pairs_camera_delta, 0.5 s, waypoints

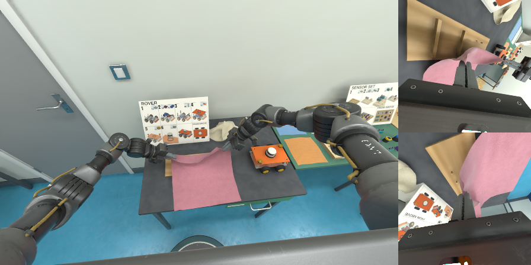R 140 87 833, -50 58 64, 6 76 -64, 2. L -137 134 822, 69 31 65, 68 -60 -43, 2. Base. Head -5 50. Camera 1628, 0 -64 -77

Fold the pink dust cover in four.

R: position x=+1 y=+2 z=+0 rotation rx=+0.1 ry=-0.2 rz=-1.1 grip=-2 | L: position x=+1 y=+1 z=-2 rotation rx=+0.0 ry=-0.5 rz=+0.3 grip=-2 | base forward=+0 left=+0 turn_left=+0.0
